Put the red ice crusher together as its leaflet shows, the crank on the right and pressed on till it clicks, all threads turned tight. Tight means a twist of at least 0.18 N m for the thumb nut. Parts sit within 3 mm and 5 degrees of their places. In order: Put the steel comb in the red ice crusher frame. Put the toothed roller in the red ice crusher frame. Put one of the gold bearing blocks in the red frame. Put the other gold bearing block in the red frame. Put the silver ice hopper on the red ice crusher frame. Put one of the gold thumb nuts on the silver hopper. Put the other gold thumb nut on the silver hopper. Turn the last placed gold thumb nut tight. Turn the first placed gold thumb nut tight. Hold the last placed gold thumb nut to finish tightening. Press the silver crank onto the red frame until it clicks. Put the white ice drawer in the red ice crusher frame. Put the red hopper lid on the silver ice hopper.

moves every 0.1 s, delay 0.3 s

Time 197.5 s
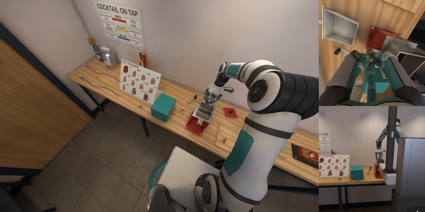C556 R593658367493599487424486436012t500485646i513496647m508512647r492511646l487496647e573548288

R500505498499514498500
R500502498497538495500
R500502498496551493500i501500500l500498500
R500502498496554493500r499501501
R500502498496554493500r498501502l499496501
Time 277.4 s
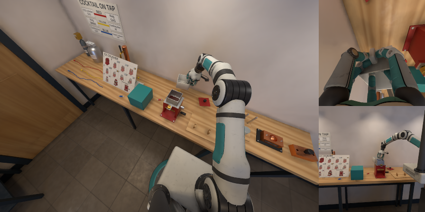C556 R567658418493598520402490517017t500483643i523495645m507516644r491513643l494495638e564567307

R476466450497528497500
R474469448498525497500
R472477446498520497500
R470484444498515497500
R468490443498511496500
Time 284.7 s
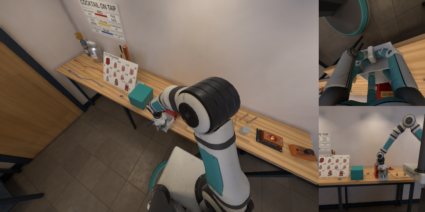C556 R507690330520598496535496593015t500480646i522495645m505513642r493510641l495491639e528547281

R499504492508493503500
R499503494507494502500
R499502496505496501500
R500501497503498501500
hold
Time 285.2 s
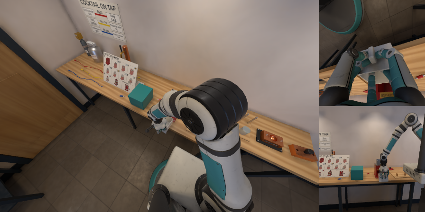C556 R505692327516598510526486596015t500480645i522495645m505513642r493510641l495491638e527545277

hold
hold
R502500500502499499500
R502500501504497498500
R502501501505496497500
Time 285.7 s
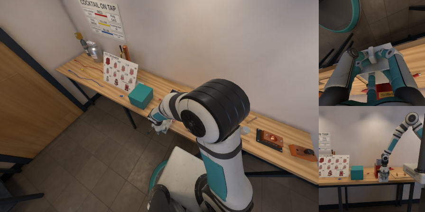C556 R505693327515598512525485596015t500480645i522495645m505513642r492510641l495491638e527544276

R502500501505496498500
R502500500504498499500
R501499500
hold
hold
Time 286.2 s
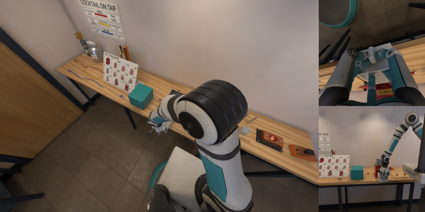C556 R506693328517596520519477595015t500480645i522495645m505513642r492510641l495491638e526544275

hold
R502499501
R503499502
R503499504
R503498504
R503498504
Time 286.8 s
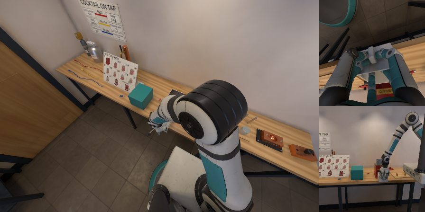C556 R507693329517596520519477595015t500480645i522495645m505513642r492510641l495491638e527544276

R503499504
R503499505
R503499505
R504499504
R504499504
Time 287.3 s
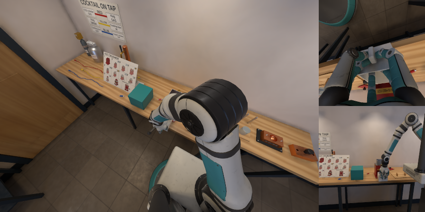C556 R508693332517596520519477595015t500480645i522495645m505513642r492510641l495491638e527545277

R503498504
R503498504
R503499504
R503499505
R503499505
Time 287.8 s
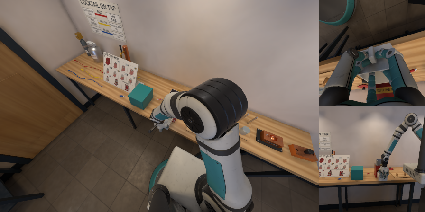C556 R509693334517596520519477595015t500480645i522495645m505513642r492510641l495491638e528545278

R504499504
R504499504
R503498504
R503499504
R503499504
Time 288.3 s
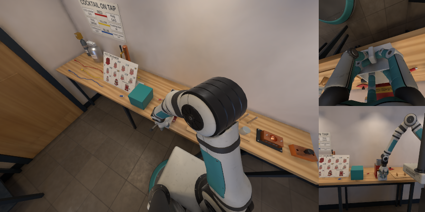C556 R511693337517596520519477595015t500480645i522495645m505513642r492510641l495491638e529546280

R504499504
R503499504
R503499504
R503498504
R504498504
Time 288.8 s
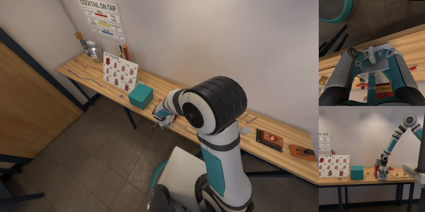C556 R513694340517596520519477595015t500480645i522495645m505513642r492510641l495491638e530546281

R504499504
R503499504
R503499504
R503499504
R503499504
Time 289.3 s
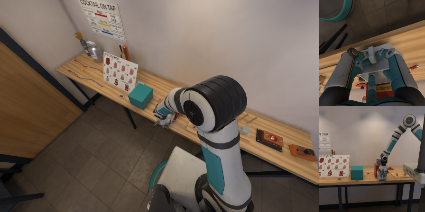C556 R514694342517596520519477595015t500480645i522495645m505513642r492510641l495491638e530547282

R503500504
R503501503
hold
hold
hold
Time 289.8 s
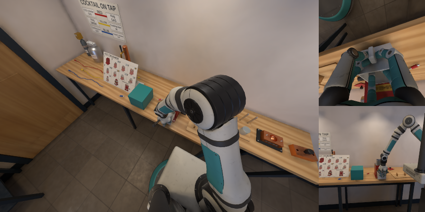C556 R515694345517596520519477595015t500480645i522495645m505513642r492510641l495491638e531548284

Rt500507495i487502493m499493497r502497498l498503501
Rt500500499i495499498m504501501r497504502l490500505
Rt500492501i504496501m511509504r492512505l481497508
Rt500489501i508495501m513512504r490514505l478496508
Rt500489502i508494502m512511504l477497508
Rt500492501m506506502l482500504
Rt500498501i502499501m502502501r498503501l490503502
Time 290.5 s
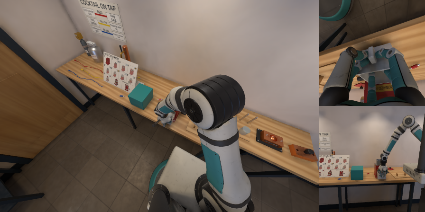C556 R515694345517596520519476595033t500474646i525493646m513520645r486519645l482488644e531548284

Rt500501500l497504500
R501497499500501500500l501504500
R501492498501503501500l502504500
R501487497502507502500l502503499
R501482497503510503500l502501499
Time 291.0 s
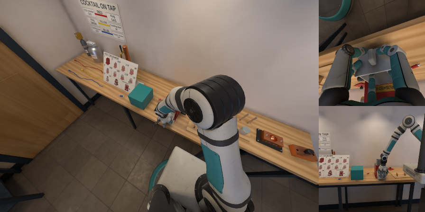C556 R516694345518596520520477595047t500468647i530490647m518525647r482525647l467489647e531548284

R498480497504512504500l502499500
R494481498505514505500l501498500
R491487494508512503500l501499500
R489494486511507499500
R487501481513503496500
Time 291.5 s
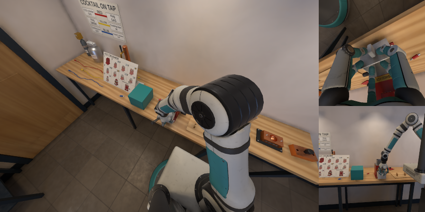C556 R514685344515596524541472587046t500469647i530490647m519525647r482525647l470491647e534542277

R489509482513502494500
R492516484513501493500
R496523492513500493500
R501530500513500493500
R507525511510500495500
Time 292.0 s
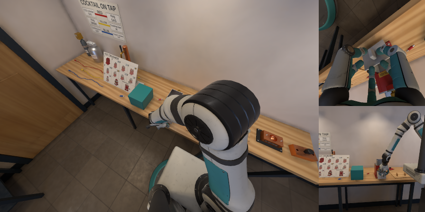C556 R509689337525586544541449576046t500469647i530490647m519525647r482525647l470490647e525543273

R511513519506500498500
R515503524
R516500526
R516499525
R514499523
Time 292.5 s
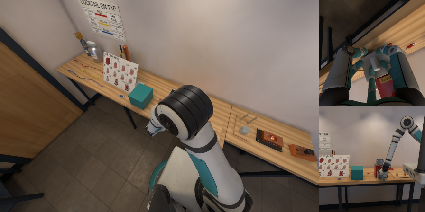C556 R513697344531578554538438569046t500469647i530490647m519525647r482525647l470490647e518553282

R511499518
R507499512
R505499507
R503499504
hold
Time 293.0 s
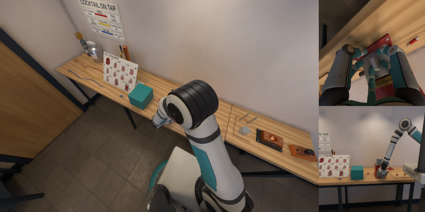C556 R519697355530579554538438569046t500469647i530490647m519525647r482525647l470490647e523555287

R501499500
Rm500501500
hold
Rr501501500
R500499497
R498499494
R494498488
R491497482
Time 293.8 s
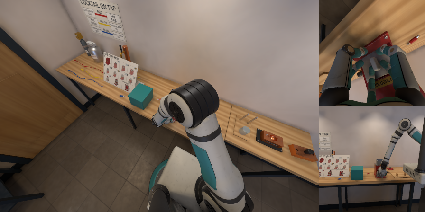C556 R520697356531578554538438568046t500469647i530490647m518524647r482525647l470491647e523555288

R489492478498500501500r499500500
R487486475496500502500
R487478474495500503500
R486472474493500504500
R489474478493500504500
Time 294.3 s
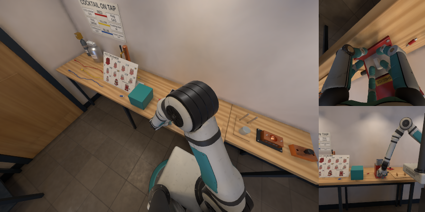C556 R514694347529580552539440570046t500469647i530490647m518525647r482525647l470491647e521550281

R493481484495500503500
R496490492497500502500
R498496497
R500499499499500500500
hold
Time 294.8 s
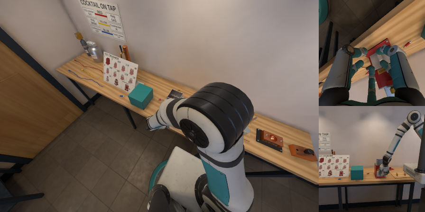C556 R509684337525586545542449575046t500469647i530490647m518525647r482525647l470491647e527541270

hold
R508499499t500501500i498501500m500499500r501499500l501500500
R518499498499500501500t500502499i496501499m498498499r502498499l503501499
R531498497497500502500t500507498i491503496m495493497r506493497l509503497
R542498496496500502500t500502499i497501499m499499499r501498499l502501499
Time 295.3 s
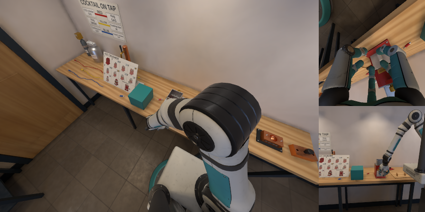C556 R509683337524586544542450576046t500469647i530490647m518525647r482525647l470491647e528541270

R553498495495501503500t500505499i494502498m496495498r504495498l506502498
R560497494494501503500t500498501i504499502m502502502r498503502l497499502
R562497496494500503500
R559497500494500503500
R551498507494500503500l498499500
